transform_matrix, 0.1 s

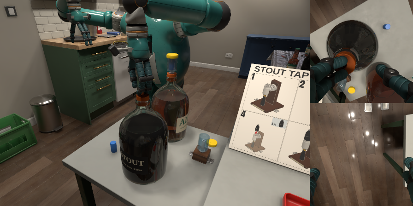R 386 -207 380, 0 0 -100, 0 100 0, 126, tips 0 -75 146, 12 74 147, -12 74 147. L 564 354 315, 2 0 -100, -42 -91 -1, 43, tips 0 31 145, 12 -29 145, -12 -29 145. Base. Camera 956 708 527, -72 -53 -45, -60 80 0
right matrix: -1.000 -0.001 0.004 0.386 -0.001 1.000 0.001 -0.207 -0.004 0.001 -1.000 0.380; gripper: 0.126; thumb: 0.000 -0.075 0.146; index: 0.012 0.074 0.147; middle: -0.012 0.074 0.147
left matrix: 0.908 -0.418 0.022 0.564 -0.418 -0.909 0.005 0.354 0.018 -0.013 -1.000 0.315; gripper: 0.043; thumb: 0.000 0.031 0.145; index: 0.012 -0.029 0.145; middle: -0.012 -0.029 0.145
base: 0.000 0.000 0.000

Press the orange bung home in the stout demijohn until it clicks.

right matrix: -1.000 -0.001 0.004 0.387 -0.001 1.000 0.001 -0.207 -0.004 0.001 -1.000 0.380
left matrix: 0.908 -0.419 0.007 0.564 -0.419 -0.908 -0.007 0.354 0.010 0.003 -1.000 0.299; gripper: 0.045; index: 0.012 -0.031 0.147; middle: -0.012 -0.031 0.147
